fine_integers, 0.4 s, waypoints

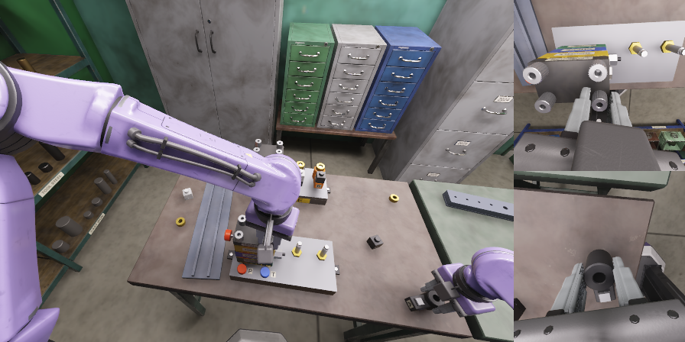R 289 -439 39, 0 0 -100, -98 -20 0, 38. L 344 -6 197, -1 0 -100, -29 -96 0, 26. Base. Camera 129 6 669, 67 5 -74, 8 -100 0
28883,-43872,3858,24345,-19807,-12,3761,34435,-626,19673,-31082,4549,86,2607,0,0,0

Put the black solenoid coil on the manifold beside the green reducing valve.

30215,-38720,8993,26107,-17433,16,2757,40045,-522,23171,-31073,4545,22,8330,-1,-1,0
